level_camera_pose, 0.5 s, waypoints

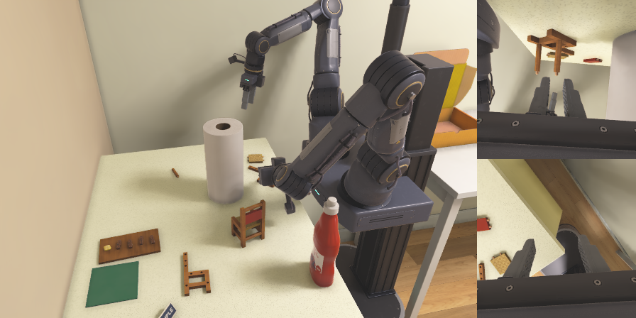R 25 549 1275, -16 99 0, 37 6 93, 58. L 87 607 911, -17 42 89, -98 1 -19, 18. Base. Camera 686, -1 53 85, 100 2 0
R506637569484599500537506593058 L522652478483542589402501481018 B500500500

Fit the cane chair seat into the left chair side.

R515656525460591500500501600066 L522652477483542589402501481018
